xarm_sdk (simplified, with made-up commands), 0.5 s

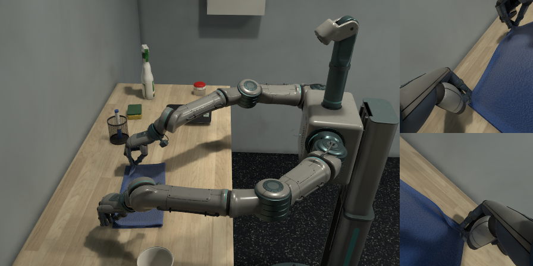R 727 148 42, 18 4 -98, 97 18 19, 0, tips 16 41 121, 24 56 121, 6 55 122, -8 29 69, -17 30 61. L 695 425 29, 17 -6 -98, -93 33 -18, 0, tips 18 -50 117, 21 -60 122, 4 -54 122, -13 -56 120, -29 -58 108. Camera 280 1211 874, 16 -83 -53, -98 -18 0
right.set_servo_cartesian([727.1, 147.7, 41.9, 169.2, -0.2, 100.7])
right.set_gripper_position(0)
right.move_thumb(15.7, 40.6, 120.8)
right.move_index(23.7, 55.9, 121.2)
right.move_middle(6.0, 54.7, 121.6)
right.move_ring(-8.0, 29.3, 69.0)
right.move_little(-17.2, 30.1, 60.8)
left.set_servo_cartesian([695.4, 424.8, 29.2, -169.6, 0.1, -109.4])
left.set_gripper_position(0)
left.move_thumb(17.7, -50.1, 116.8)
left.move_index(21.2, -60.1, 122.3)
left.move_middle(4.2, -53.8, 122.0)
left.move_ring(-13.0, -55.7, 120.3)
left.move_little(-29.0, -58.1, 107.8)

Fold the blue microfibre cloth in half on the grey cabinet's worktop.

right.set_servo_cartesian([727.1, 147.6, 42.0, 169.2, -0.2, 100.7])
right.set_gripper_position(239)
right.move_thumb(15.1, 26.9, 121.5)
right.move_index(23.7, 68.2, 123.1)
right.move_middle(6.3, 68.2, 122.7)
right.move_ring(-9.2, 30.9, 78.3)
right.move_little(-17.9, 32.0, 70.9)
left.set_servo_cartesian([695.3, 424.8, 29.3, -169.6, 0.1, -109.4])
left.set_gripper_position(243)
left.move_thumb(15.2, -26.5, 121.9)
left.move_index(21.7, -68.0, 123.4)
left.move_middle(4.0, -68.1, 123.1)
left.move_ring(-12.8, -68.6, 119.4)
left.move_little(-27.4, -70.1, 108.2)
